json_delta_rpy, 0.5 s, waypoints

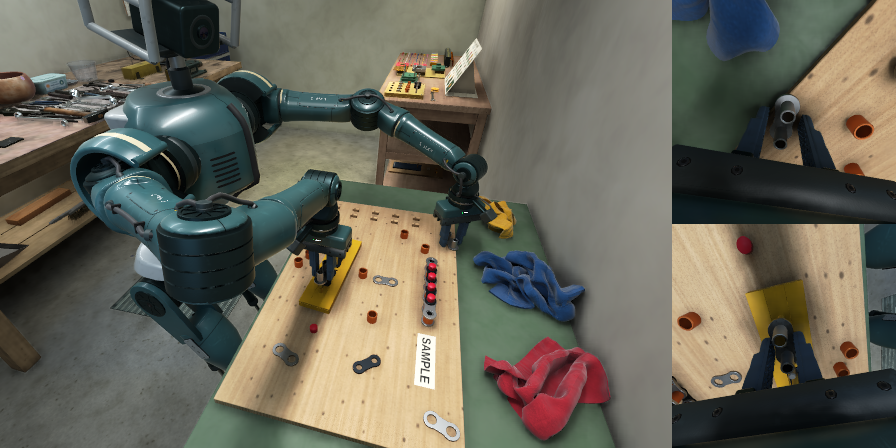R 341 -100 927, 0 1 -100, -100 10 0, 23. L 622 148 877, 0 0 -100, -88 -47 0, 35. Base. Camera 492 -609 1444, -19 78 -59, 97 24 1

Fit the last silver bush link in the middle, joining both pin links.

{"right": {"position": {"x": 0.3, "y": -0.9, "z": -32.7}, "rotation": {"roll": -0.6, "pitch": 0.4, "yaw": -0.5}, "grip": 0.00}, "left": {"position": {"x": -0.2, "y": -0.4, "z": -1.4}}, "base": {"forward": -0.1, "left": -0.1, "turn_left": 0.0}}
